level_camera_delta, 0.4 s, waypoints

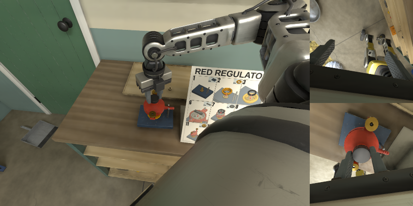R -3 403 354, 0 100 0, 88 0 48, 36. L -375 95 -65, 0 100 0, 76 0 65, 110. Base. Head -41 51. Camera 1343, 0 77 63, 100 0 0

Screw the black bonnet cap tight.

R500500500500609500494 L499500499 B500500500
